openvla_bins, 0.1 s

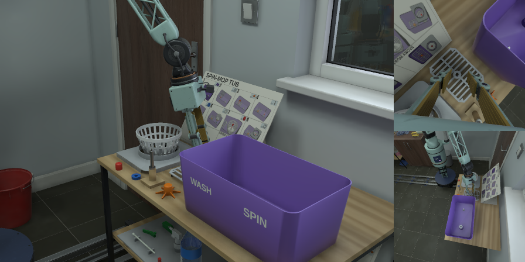R 20 65 1449, 24 93 30, -25 35 -90, 54. Base. Camera 691, 1 -93 -37

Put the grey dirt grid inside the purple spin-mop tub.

128 128 128 128 128 128 78 128 128 128
